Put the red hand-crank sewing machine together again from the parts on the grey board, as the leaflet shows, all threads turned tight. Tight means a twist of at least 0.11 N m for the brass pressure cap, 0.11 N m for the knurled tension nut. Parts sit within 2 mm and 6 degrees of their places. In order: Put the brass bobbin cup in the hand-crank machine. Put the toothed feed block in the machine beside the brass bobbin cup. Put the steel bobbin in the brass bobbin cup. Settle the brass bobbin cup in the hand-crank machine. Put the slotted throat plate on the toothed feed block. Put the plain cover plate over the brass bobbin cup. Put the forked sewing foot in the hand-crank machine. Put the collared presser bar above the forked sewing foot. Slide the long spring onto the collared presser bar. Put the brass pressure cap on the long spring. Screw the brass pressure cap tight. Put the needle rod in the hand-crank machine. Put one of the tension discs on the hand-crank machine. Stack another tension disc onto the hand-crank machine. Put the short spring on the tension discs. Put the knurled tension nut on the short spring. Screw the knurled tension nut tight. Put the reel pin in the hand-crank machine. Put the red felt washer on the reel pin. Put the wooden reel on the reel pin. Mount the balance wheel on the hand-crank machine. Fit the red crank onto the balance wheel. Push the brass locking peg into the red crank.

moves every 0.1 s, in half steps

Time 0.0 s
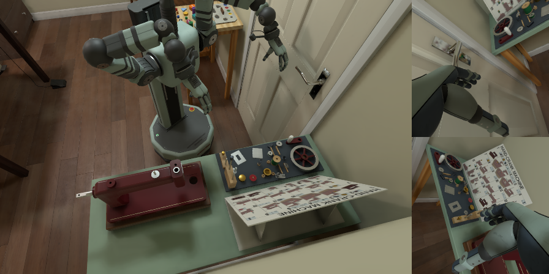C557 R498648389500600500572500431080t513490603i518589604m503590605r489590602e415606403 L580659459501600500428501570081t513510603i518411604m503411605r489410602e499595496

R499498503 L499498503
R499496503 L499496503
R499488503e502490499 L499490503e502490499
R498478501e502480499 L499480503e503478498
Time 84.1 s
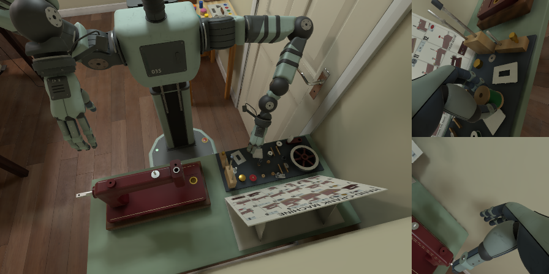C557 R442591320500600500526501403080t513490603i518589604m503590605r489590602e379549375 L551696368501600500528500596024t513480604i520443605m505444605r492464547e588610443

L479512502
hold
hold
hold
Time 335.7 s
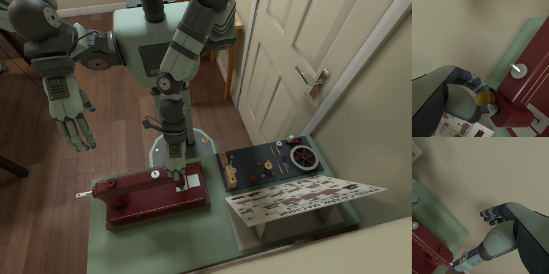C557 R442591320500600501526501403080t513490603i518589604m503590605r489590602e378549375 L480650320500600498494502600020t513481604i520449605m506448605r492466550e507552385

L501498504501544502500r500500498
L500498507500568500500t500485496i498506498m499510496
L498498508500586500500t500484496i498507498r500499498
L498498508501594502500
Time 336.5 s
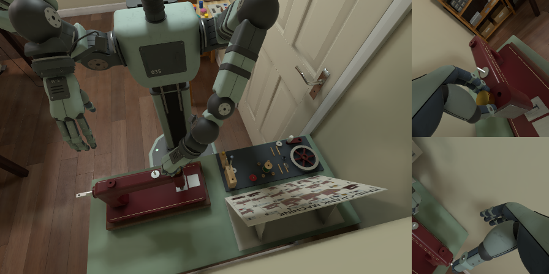C557 R442591320500600501526501403080t513490603i518589604m503590605r489590602e378549376 L479650321499600500594501534020t512481604i519449605m506447606r491464547e531560379

L501498509501596502500
L503498508500596500500
L503498508500594500500
L504498507500594500500
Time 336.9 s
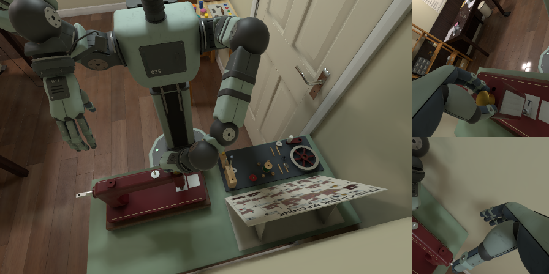C557 R442591320500600500526501403080t513490603i518589604m503590605r489590602e378549376 L480650322499600501592501462020t512482604i519450605m506448605r491464547e527571371

L504498507500594500500
L506498506500596500500t501488497i500504498m499509496
L506498506500594500500t501487497
L506498506502580499500
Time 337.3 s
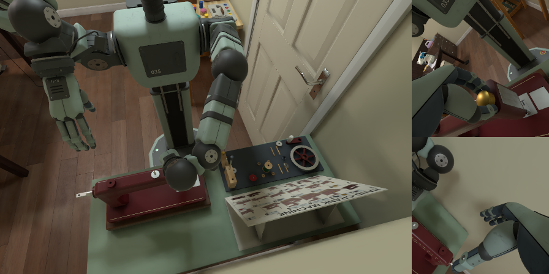C557 R442591320500600501526501403080t513490603i518589604m503590605r489590602e378549376 L480650322500600501545501410021t513482604i520449604m505448605r491464547e518586363

L506498506502564499500t500487497i499504499e455542489
L506498506500538500500t500488498i499503500
hold
L503498505500502500500
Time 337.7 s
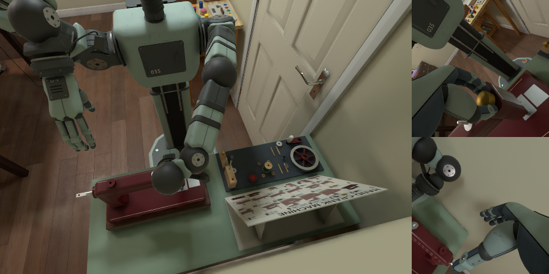C557 R442591321500600500526500403080t513490603i518589604m503590605r489590602e378549376 L481650322500600501522501403021t512482604i520450605m505448605r491464547e512591362

L503498505t500487497i499503499
Lt501484496i499505498m500510496
L503498505500502500500t501482495m499511495
L503498505500508500500
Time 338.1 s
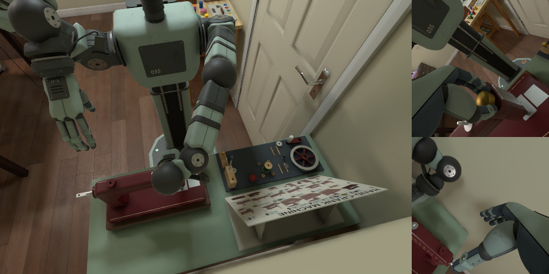C557 R442591320500600501526501403080t513490603i518589604m503590605r489590602e378549375 L481650322500600502520502402020t512482604i520450605m505448605r491464547e511591362

L503498505499514498500
L503498505500516500500t500485496m500510495
L503498505500518500500t500488497i500503499m501509496
L503498505500518500500i500502499m501508496
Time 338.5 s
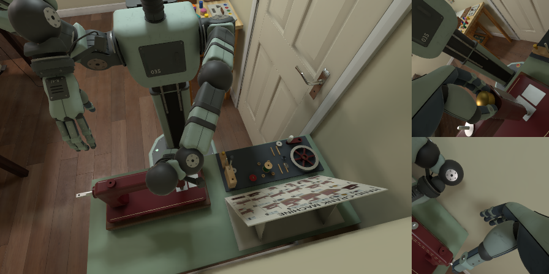C557 R442591320500600501526501403080t513490603i518589604m503590605r489590602e378549376 L481650322501600502508501400020t512482604i520450605m505448605r491464547e509593362

L503498505500518500500e484504501
L503498505500518500500
L503498505500516500500t500485497i499503499m500509496
L503498505500514500500t500483496i499504499m499510495
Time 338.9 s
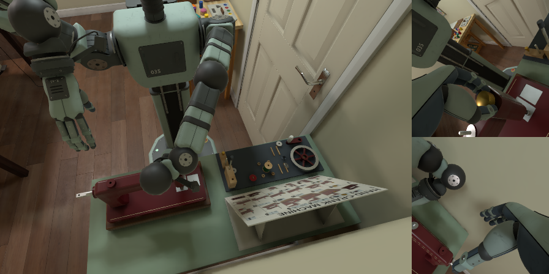C557 R442591320500600501526501403080t513490603i518589604m503590605r489590602e378549376 L481650322501600502495502400021t512482604i520450605m506448605r491464547e506594362

Lt500485497i499503499m499509496
L503498505t500483496i499504499m499510495
Lt500482496m500511495
hold
Le498498501
